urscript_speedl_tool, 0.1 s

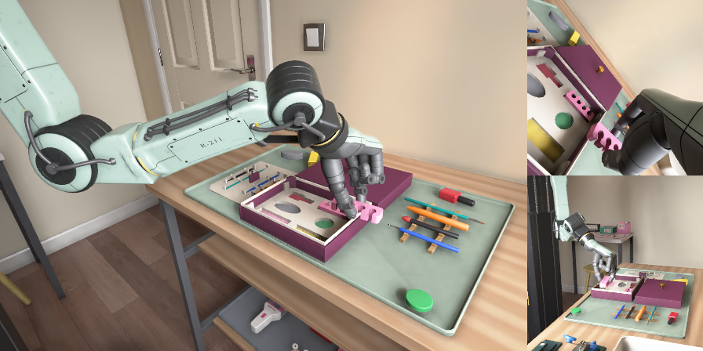R 148 317 504, 22 97 -10, 63 -6 78, 12, tips 19 33 149, 21 76 151, 9 53 78, -14 51 69. Camera 422, -3 45 89, 100 7 0

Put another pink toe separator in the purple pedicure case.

speedl(in_tool([0.234, -0.021, -0.087, -0.06, 0.12, 0.06]), a=5)
rq_move(255)
set_thumb([0.000, 0.000, 0.000])
set_index([0.000, 0.000, 0.000])
set_middle([0.000, 0.000, 0.000])
set_ring([0.000, 0.000, 0.000])
